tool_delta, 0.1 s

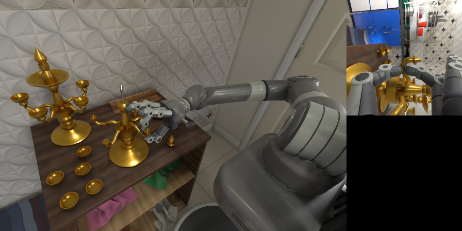R -67 407 395, -71 11 -70, -14 -99 -1, 4, tips 0 -16 159, 30 108 170, 0 11 161, -30 96 176. Base. Camera 571, 5 63 77, 100 -8 0

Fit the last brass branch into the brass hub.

R500498500500500500496t500514491i500500500m500478485r500501500 B500500500
